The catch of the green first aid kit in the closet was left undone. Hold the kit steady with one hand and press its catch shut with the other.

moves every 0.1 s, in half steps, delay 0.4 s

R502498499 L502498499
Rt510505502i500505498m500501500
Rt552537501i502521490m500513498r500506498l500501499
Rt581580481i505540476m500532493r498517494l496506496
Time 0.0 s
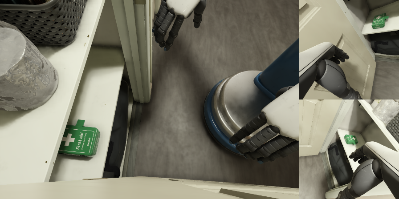C565 R532618372501600500422501437136t521485675i530648677m506649678r482650673l460647646e593550495 L575617284500600500578500563137t521515675i530352677m506351678r482350673l460353646e693617307

Rt567613452i507547466m500548483r495541479l491515490
Rt509617435i506532474m501549472r494540477l485526478
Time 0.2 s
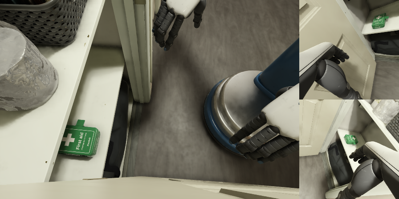C565 R532618372501600500422501437136t522485675i530649677m506649678r482650673l460647646e593550495 L575617284500600500578500563137t521515675i530352677m506351678r482350673l460353646e693617307

Rt472582451i503516485m501526482r495531476l487522479
Rt475537477i501507492m500513488r498513488l493511488
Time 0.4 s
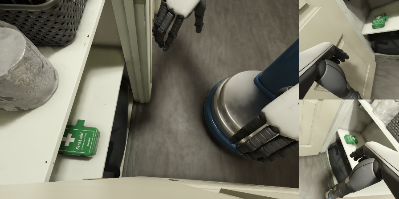C565 R532618372501600500422501437131t560507678i531660672m506659677r482654671l460646646e592550495 L575617284500600500578500563137t521515675i530352677m506351678r482350673l460353646e693617307

Rt488509496i501504495m500501499l497505494
Rt494495509i502491508m500466522r501483514l499499500
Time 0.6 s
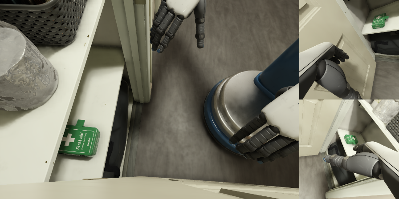C565 R532618372501600500422501437084t613587642i536691652m505695665r478683658l454656640e592550495 L575617284500600500578500563137t521515675i530352677m506351678r482350673l460353646e693617307

Rt489484519i504481516m501385523r505414531l503465519
Rt479475522i503469520m501353464r509361488l516406508
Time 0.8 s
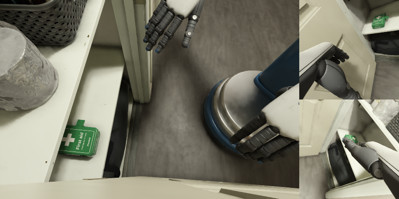C565 R532618372501600500422501437042t589641608i537698645m506712651r475701644l446669629e592550495 L575617284500600500578500563137t521515675i530352677m506351678r482350673l460353646e693617307

Rt468475516i502476514m501395419r509383427l523392458
Rt476484506m501465431r504449416l515434430
